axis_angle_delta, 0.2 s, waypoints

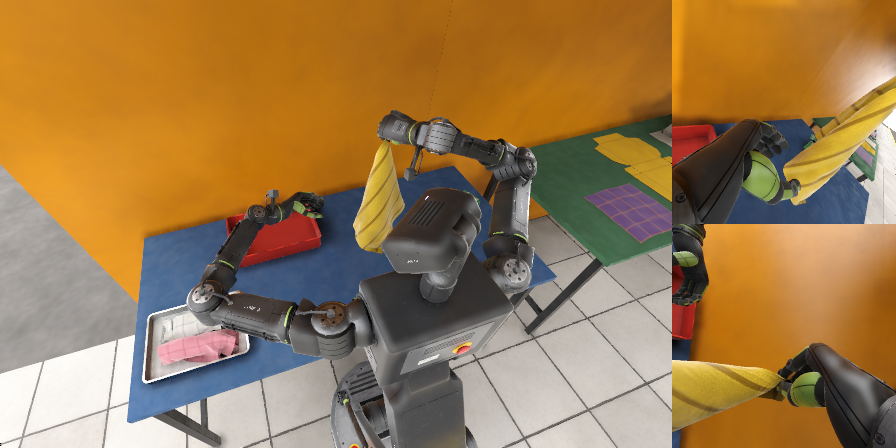R 496 -102 1373, 70 -28 -65, 59 74 31, 0, tips 15 49 123, 23 56 127, 1 50 126, -12 47 122, -28 49 109. L 507 119 1134, -32 -87 -38, -94 34 1, 47, tips 15 -16 125, 21 -78 125, 4 -78 126, -13 -78 122, -27 -80 109. Base. Camera -243 296 1909, 64 -20 -74, -31 -95 -2

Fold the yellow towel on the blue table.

right position: 0.4 -0.1 0.0; rotation: -0.19 -0.25 -0.95 7.7; thumb: 0.4 2.9 -1.8; index: -0.5 -2.4 -1.1; middle: 0.4 -1.3 -0.7; ring: 0.0 0.0 0.0; little: 0.0 0.1 0.0
left position: -0.1 -0.2 0.0; rotation: -0.96 0.10 0.25 0.2; gripper: 4.8; thumb: 0.0 0.0 0.0; index: 0.0 -0.1 0.0; middle: 0.0 -0.1 0.0; ring: 0.0 0.0 0.0; little: 0.0 0.0 0.0
base: 0.0 0.0 0.0
